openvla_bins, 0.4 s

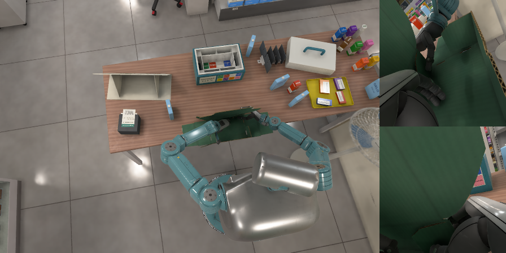R 309 -70 1554, -90 25 36, -18 -96 22, 8, tips 15 35 123, 21 58 125, 5 58 125. L 201 16 1547, 0 29 96, -78 59 -18, 69, tips 16 -4 125, 21 -88 125, 4 -87 125. Base. Camera 2278, 0 -30 -96

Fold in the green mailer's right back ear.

128 128 128 128 128 128 31 128 128 129 128 130 129 127 132 129 128 131 138 128 128 128 182 128 128 128 128 128 128 128 128 128 128 128 128
